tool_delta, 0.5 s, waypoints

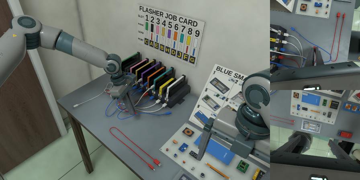R 222 468 249, 0 100 0, 77 0 -64, 128. L -20 686 668, 31 94 -15, -42 0 -91, 8. Base. Camera 756, -1 64 77, 100 1 0

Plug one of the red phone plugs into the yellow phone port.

R500500500500500500500 L536426495526500430492 B500500500
